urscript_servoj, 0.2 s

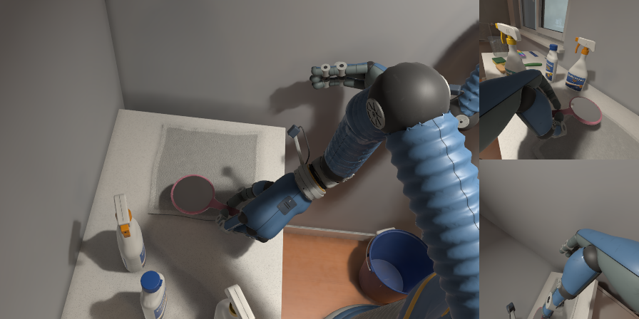R joints 129 14 16 134 -22 73 64, 649 -51 265, 41 89 -21, 90 -43 -4, 154, tips 26 -17 196, 37 167 199, 7 168 200, -22 168 194. L joints 124 -10 20 111 96 64 40, 637 294 77, 60 24 -77, 35 -94 -2, 3, tips 30 -52 177, 33 -91 179, 11 -72 101, -18 -68 90. Torso joints 329. Camera 275 691 1143, 36 -41 -84, -65 -75 9
servoj([2.2578, 0.2416, 0.2764, 2.3364, -0.3853, 1.2691, 1.1124]) # right
rq_move(0) # right
set_thumb([0.026, -0.017, 0.196]) # right
set_index([0.037, 0.167, 0.199]) # right
set_middle([0.007, 0.168, 0.200]) # right
set_ring([-0.022, 0.168, 0.194]) # right
servoj([2.1674, -0.1777, 0.3430, 1.9449, 1.6772, 1.1250, 0.6938]) # left
rq_move(250) # left
set_thumb([0.030, -0.052, 0.177]) # left
set_index([0.033, -0.091, 0.179]) # left
set_middle([0.011, -0.072, 0.101]) # left
set_ring([-0.018, -0.068, 0.090]) # left
set_torso([0.329])

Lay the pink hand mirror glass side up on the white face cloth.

servoj([2.2598, 0.2423, 0.2761, 2.3370, -0.3857, 1.2676, 1.1131]) # right
servoj([2.1623, -0.1602, 0.3368, 1.9566, 1.4651, 1.0830, 0.6578]) # left
rq_move(255) # left
set_thumb([0.031, -0.066, 0.171]) # left
set_index([0.035, -0.078, 0.172]) # left
set_middle([0.011, -0.072, 0.102]) # left
set_torso([0.328])
